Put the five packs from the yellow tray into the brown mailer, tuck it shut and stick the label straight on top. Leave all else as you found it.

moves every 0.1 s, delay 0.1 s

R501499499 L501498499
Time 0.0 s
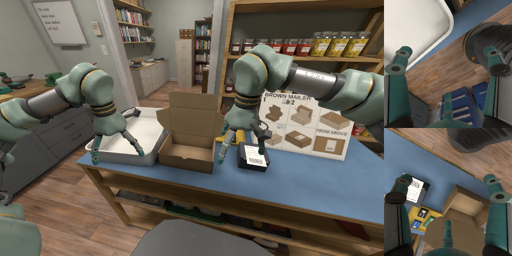C535 R535573329500600500403500526142t500418647i571541647m429541647e595527294 L435582336500600500597500474142t500582647i571459647m429459647e378547303 E515534

R501497498 L501497499
R501494498e499496501 L501493499e501495501
R500488498e499490501 L500488498e501489501
R500481499e499483501 L500481498e501483501
R500476499e499478501 L500476498e501478501
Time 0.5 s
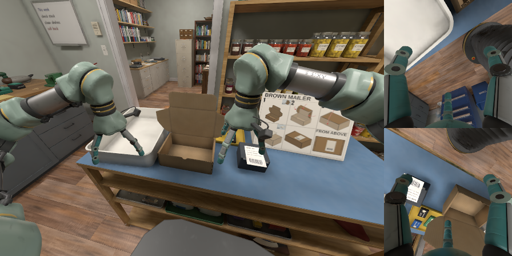C535 R535572329500600500403500526142t500418647i571541647m429541647e595527293 L435582336500600500597500474142t500582647i571459647m429459647e378547303 E515534

R501471499e499474500 L501471499e502474502
R501468498e498472500 L501468499e502472502
R501470498e499473500 L501470499e502473502
R501472498e499474500 L501471498e502474502
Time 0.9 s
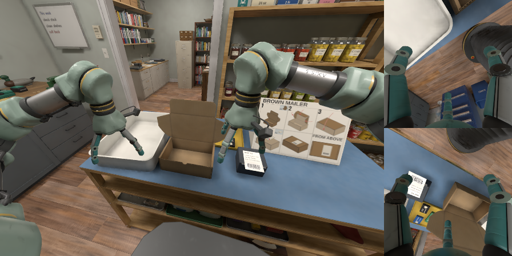C535 R535571329500600500403500526142t500418647i571541647m429541647e594526293 L435581336500600500597500474142t500582647i571459647m429459647e378547303 E515534

R501475499e499476501 L501474498e501476502
R501475499e499476501 L501474499e501475502
R501474499e499476501 L501474499e501475501
R501474498e499476501 L501474499e501475501
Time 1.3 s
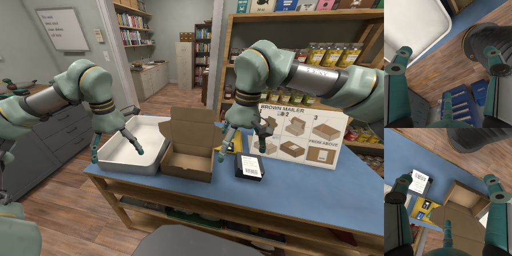C535 R535571329500600500403500526142t500418647i571541647m429541647e594526293 L435580336500600500597500474142t500582647i571459647m429459647e378547303 E515534

R501475498e499477501 L501475498e501477501
R500475498e499477501 L501474498e501476502
R500475499e499477501 L500475498e501476501
R500474498e499476501 L500474499e501476501
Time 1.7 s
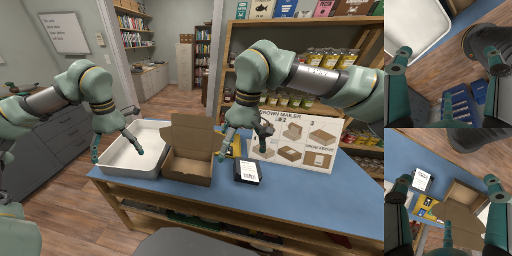C535 R535571329500600500403500526142t500418647i571541647m429541647e594526293 L435580336500600500597500474142t500582647i571459647m429459647e378546303 E515534

R501474498e499476501 L500474499e501476502
R501474498e499475501 L501473499e502475502
R501475499e499476501 L501474498e501475502
R501475499e499476501 L501474498e501475502
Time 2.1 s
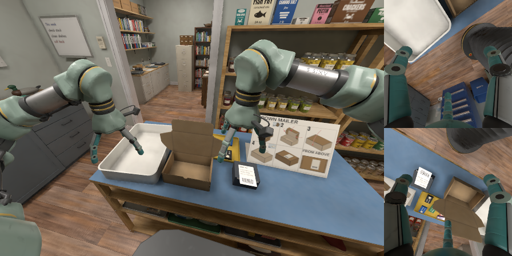C535 R535571329500600500403500526142t500418647i571541647m429541647e594526293 L435580336500600500597500474142t500582647i571459647m429459647e378547303 E515534

R501473498e499476501 L501473498e501475502
R501473498e499476501 L501473499e501474502
R501474498e499476501 L501474499e501475502
R501477498e499478502 L501476498e501476501
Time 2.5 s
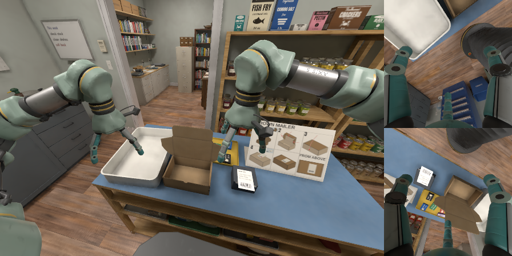C535 R535571329500600500403500526142t500418647i571541647m429541647e594526293 L435580336500600500597500474142t500582647i571459647m429459647e378547303 E515534

R501482498e500481502 L501481498e500479501
R501487498e500487502 L501487498
hold
hold
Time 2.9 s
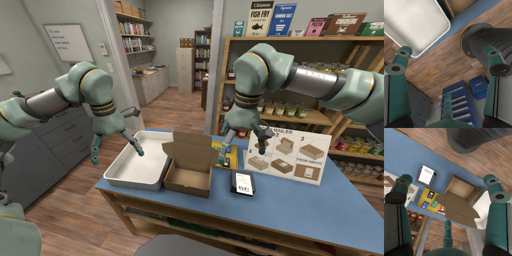C535 R535572329500600500403500526142t500418647i571541647m429541647e595527293 L435582336500600500597500474142t500582647i571459647m429459647e378547303 E515534

hold
hold
hold
hold
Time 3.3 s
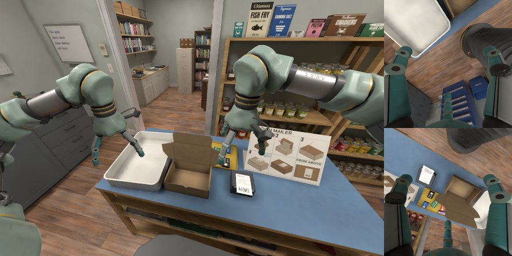C535 R535573328500600500403500526142t500418647i571541647m429541647e595527293 L435582336500600500597500474142t500582647i571459647m429459647e378547302 E515534

B500500499
B502500494
B505499485
R501499500 B508498474
B511496463
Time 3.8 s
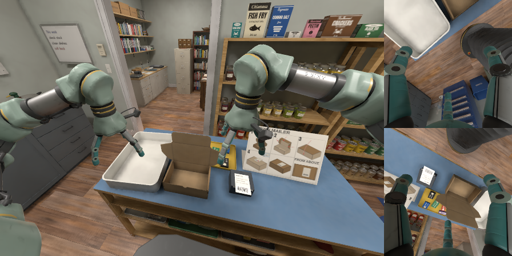C535 R535572329500600500403500526142t500418647i571541647m429541647e595527294 L435582336500600500597500474142t500582647i571459647m429459647e378547303 E515534

B514495452
B517494443
B519494436
B521493429
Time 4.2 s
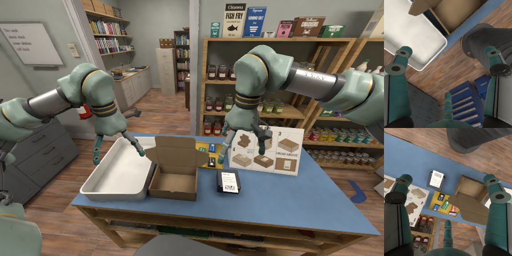C535 R535573329500600500403500526142t500418647i571541647m429541647e595527293 L435582336500600500597500474142t500582647i571459647m429459647e379547303 E515534

R500498497 B523493423
B524492419
B524492416
B525491415
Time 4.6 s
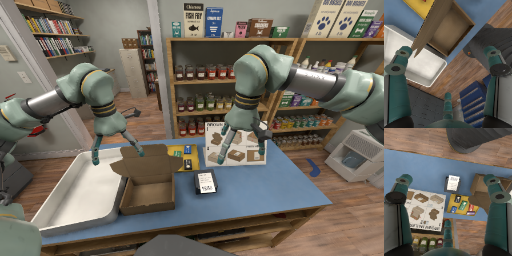C535 R535573329500600500403500526142t500418647i571541647m429541647e595527293 L435582336500600500597500474142t500582647i571459647m429459647e378547303 E515534

B525491415
B525491417
B523492420
B522493424
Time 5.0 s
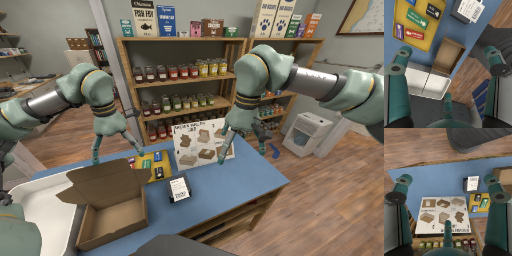C535 R535573328500600500403500526142t500418647i571541647m429541647e595527293 L435582335500600500597500474142t500582647i571459647m429459647e378547302 E515534

B520493430
B519494438
B516495446
B513496455
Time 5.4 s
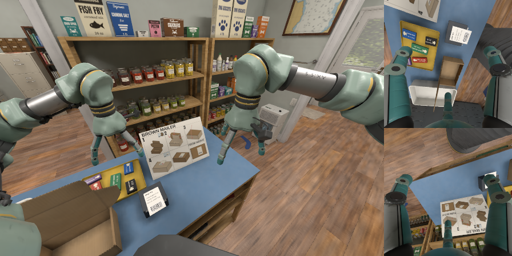C535 R535573328500600500403500526142t500418647i571541647m429541647e594527293 L435582335500600500597500474142t500582647i571459647m429459647e377547302 E515534

B510497465
B508498476
B504499486
hold
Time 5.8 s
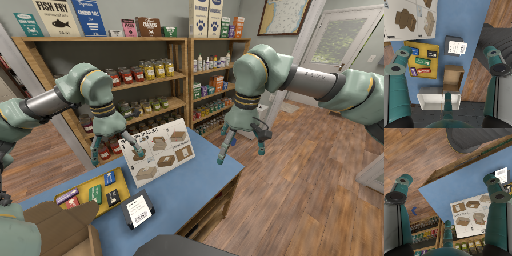C535 R535573328500600500403500526142t500418647i571541647m429541647e594527293 L434582335500600500597500474142t500582647i571459647m429459647e377547302 E515534

hold
hold
hold
hold
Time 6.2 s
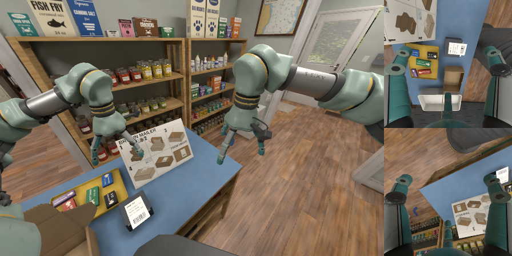C535 R535572328500600500403500526142t500418647i571541647m429541647e595527294 L435582335500600500597500474142t500582647i571459647m429459647e378547302 E515534

hold
hold
hold
hold
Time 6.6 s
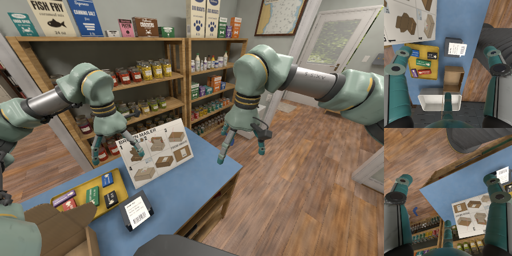C535 R535573329500600500403500526142t500418647i571541647m429541647e594527293 L435582336500600500597500474142t500582647i571459647m429459647e378547303 E515534

E502500
E517503
E544509
E579517
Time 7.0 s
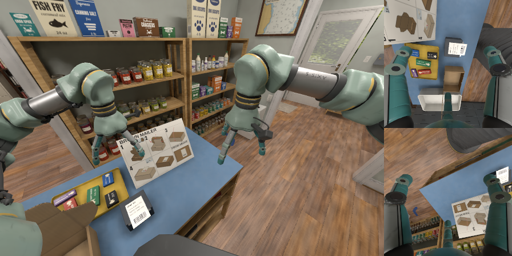C535 R536572328500600500404500527142t500418647i571541647m429541647e596527292 L436582336500600500596500473142t500582647i571459647m429459647e379547304 E516535

E612524
R501499498 E636529
E646531
E642530
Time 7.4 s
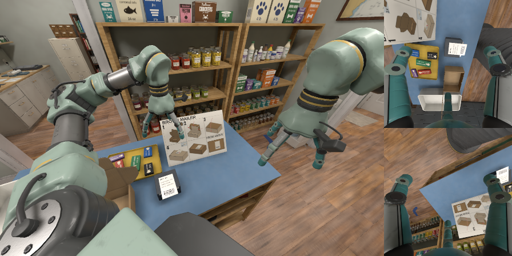C539 R571571307500600500421500562142t500418647i571541647m429541647e612525252 L482580353500600500579500438142t500582647i571459647m429459647e416545345 E538539

E624526
E594520
E557512
hold
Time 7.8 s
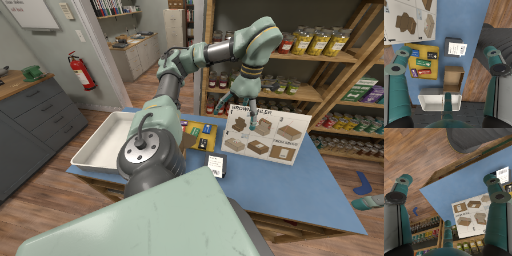C546 R602568260500600500465500594142t500418647i571541647m429541647e608523191 L549578345500600500536500407142t500582647i571459647m429459647e489543372 E569546

hold
hold
hold
hold
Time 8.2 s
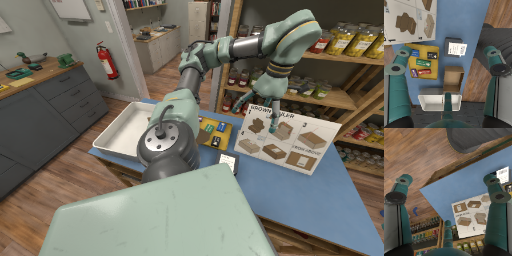C547 R604568250500600500474500597142t500418647i571541647m429541647e604523181 L560578340500600500526500404142t500582647i571459647m429459647e502543373 E575547

hold
L492516512500482500500t500495500i495503500m504503500
L484534526500464500500t500488500i489506500m511506500
L478548537500450500500t500488500i490506500m510506500
L476549539501448500500t500490500i491505500m510505500
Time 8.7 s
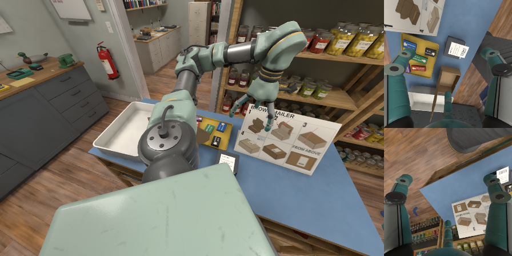C547 R604568250500600500474500597142t500418647i571541647m429541647e604523181 L557585346500600500551500414131t500574647i563463647m436463647e497546374 E575547

L477548539501448500500t500494500i490506500m509505500
L478548538501448500500t500495500i490506500m510506500
L478548537501448499500t500495500i490506500m509506500
L478548537501448499500t500494500i496502500m503502500
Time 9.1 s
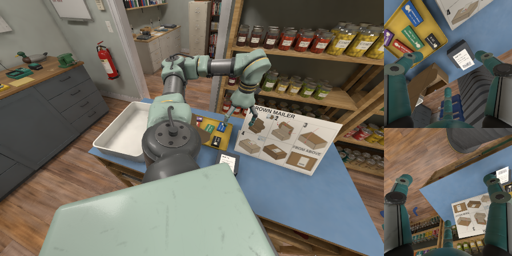C547 R604568250500600500474500597142t500418647i571541647m429541647e604523181 L549603360499600500592500462108t500565647i552470647m447470647e483552374 E575547

L477548538501448499500t500493500i497502500m504502500
L477548539500448500500t500496500i499500500m501500500
L477549539500448500500t500496500i488507499m512507499
R499499499 L478549538500448500500t500500499i499501500m501501500
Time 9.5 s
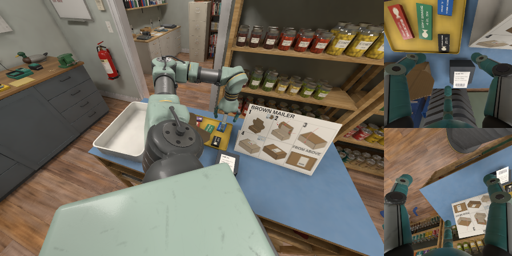C547 R604568250500600500474500597142t500418647i571541647m429541647e604523181 L541621375499600500597501525097t500558647i548472647m451472647e472553373 E575547

L478549538501448499500t500497500i496502500m504502500
L478548538501448499500i505497500m496497500
L477547538501448500500m497498500
L477548538501448500500
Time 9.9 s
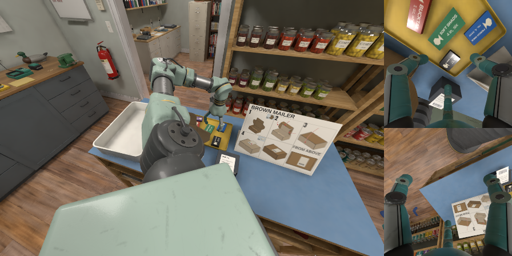C547 R604568250500600500474500597142t500418647i571541647m429541647e604523181 L534640389500600499562501578091t500556647i545474647m455474647e470554372 E575547

L477548538501448500500
L479546536501451500500
L485530525501466500500
L493514511501483500500
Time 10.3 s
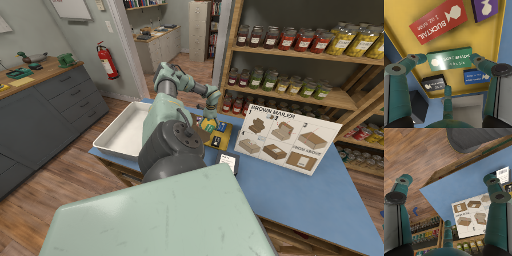C547 R605568250500600500474500597142t500418647i571541647m429541647e604523181 L526657402500600499504501600094t500555647i547473647m453473647e474558373 E575547

hold
hold
L499497498
hold
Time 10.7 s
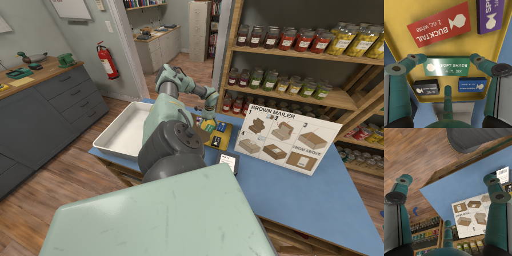C547 R604568250500600500474500597142t500418647i571541647m429541647e604523180 L525659404500600500496500600094t500555647i547473647m453473647e475560373 E575547

hold
L499497499
L499497498
L499496497
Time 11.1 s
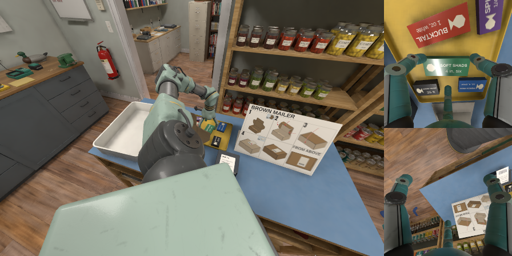C547 R604568250500600500474500597142t500418647i571541647m429541647e604523180 L525659404500600500496500600094t500555647i547473647m453473647e475560373 E575547

hold
hold
hold
hold
L500512498500500499500
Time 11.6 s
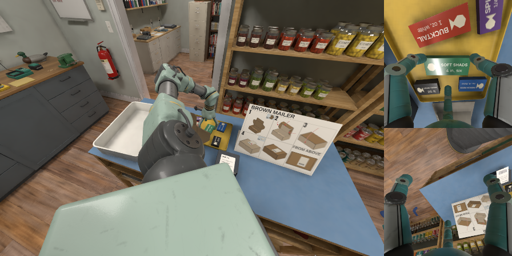C547 R604568250500600500474500597142t500418647i571541647m429541647e604523181 L525658404500600500496500600094t500555647i547473647m453473647e475560373 E575547

L501525496
L500530496
L500524497e515512500
L499513499
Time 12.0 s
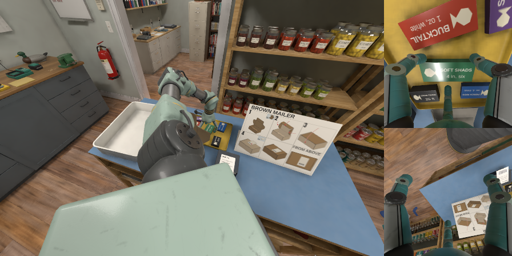C547 R605568250500600500474500597142t500418647i571541647m429541647e604523181 L525667403500600500496500600094t500555647i547473647m453472647e478563373 E575547

hold
hold
hold
hold
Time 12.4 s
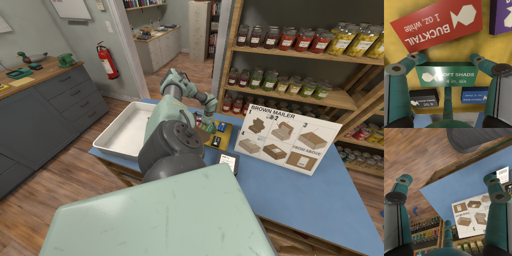C547 R604568250500600500474500597142t500418647i571541647m429541647e604523180 L525669403500600500496500600094t500555647i547473647m453472647e480565373 E575547

Lt500488500i492505500m508505500
Lt500486500m509505500
Lt500487500i492505500
Lt500489500i493504500m507504500
Lt500489500i494504501m507504500
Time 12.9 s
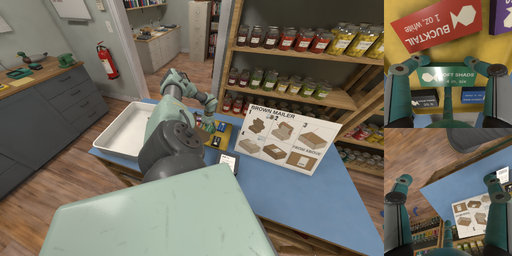C547 R604568250500600500474500597142t500418647i571541647m429541647e604523180 L525669403500600500496500600075t500543647i540477647m459476647e480565373 E575547

Lt500489499i494503500m507505500
Lt500488499i493503501
Lt500487498i492502500
Lt500486497i492501500
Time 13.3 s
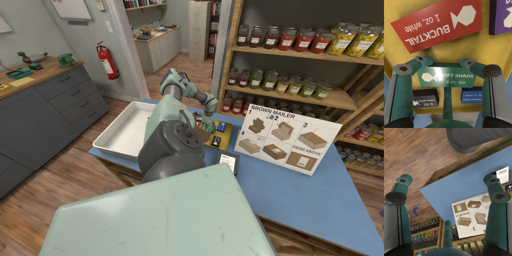C547 R604568250500600500474500597142t500418647i571541647m429541647e604523181 L525669403500600500496500600066t500535648i536480647m459475647e480565373 E575547

Lt500485495i494500499
hold
hold
hold
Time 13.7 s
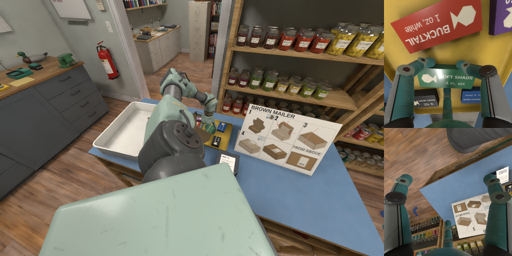C547 R604568250500600500474500597142t500418647i571541647m429541647e604523181 L525669403500600500496500600060t500527646i531481647m457473648e480565373 E575547

hold
L499499498
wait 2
L499477498
L497457498
L484446500
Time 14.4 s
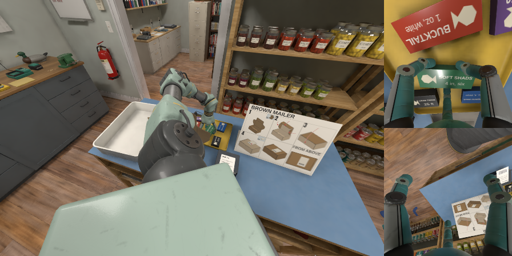C547 R604568250500600500474500597142t500418647i571541647m429541647e604523180 L525668403500600500496500600060t500526645i531481647m457472648e479564373 E575547

L468453501500499500500t500505502i497500500
L450467503500498500500t500508503i495501500
L441478504t500508503
L435485505500498500500t500505502i495498500m511506499
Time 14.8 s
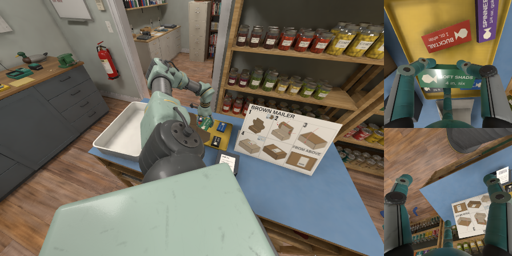C547 R604568250500600500474500597142t500418647i571541647m429541647e604523180 L516652404501600501495500600061t500530647i530483647m456474648e466553371 E575547

L434486505500498500500t500499500m511504499e465480487
L434486505t500493497i495498499
L434486505499498500500
L434486505
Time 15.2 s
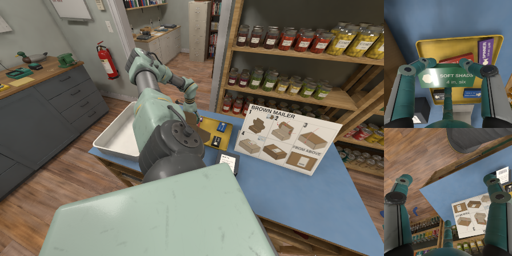C547 R605568250500600500474500597142t500418647i571541647m429541647e604523180 L493647406500600500493500600063t500533648i530482648m457475648e453545366 E575547

L433486505500498500500
L434486504500498500500t500493499
L434487504500498500500t500491498e475493483
L434487503500498500500t500489498e475496482
